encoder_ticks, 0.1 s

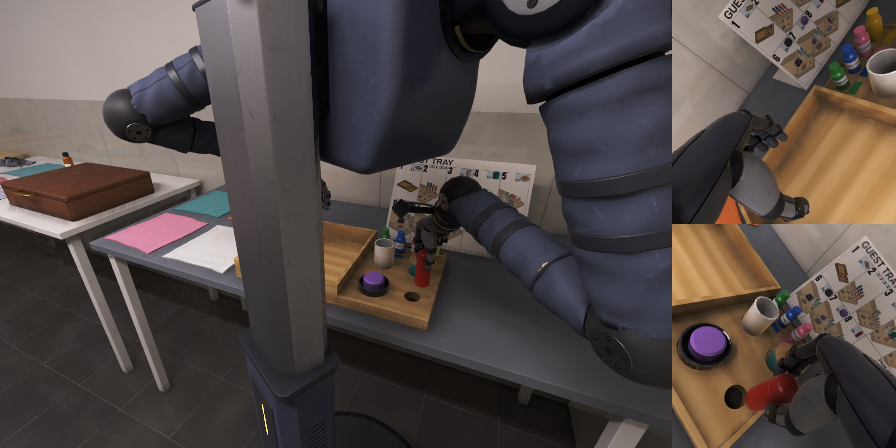R joints 2 28 -63 123 4 -62 15, 261 15 136, 2 0 -100, 58 82 1, 28, tips 16 23 124, 24 66 125, 7 66 125, -10 43 56, -22 42 51. L joints -67 19 27 134 35 -36 -2, 189 370 163, 0 0 -100, -100 -6 0, 72, tips 15 -3 124, 21 -90 125, 4 -90 125, -13 -91 122, -27 -92 108. Torso joints 903. Base. Camera -282 -368 534, 54 72 -43, 80 -61 -2
2071,2366,1327,3450,2096,1342,2217,28,16,23,124,24,66,125,7,66,125,-10,43,56,-22,42,51,1289,2269,2353,3568,2447,1642,2022,72,15,-3,124,21,-90,125,4,-90,125,-13,-91,122,-27,-92,108,903,0,0,2048

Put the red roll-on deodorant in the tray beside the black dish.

2059,2358,1311,3428,2082,1364,2211,13,17,43,119,23,57,123,6,57,122,-10,43,56,-21,41,51,1289,2269,2353,3568,2446,1641,2022,72,15,-3,124,21,-90,125,4,-90,125,-12,-91,122,-27,-93,108,903,0,0,2048
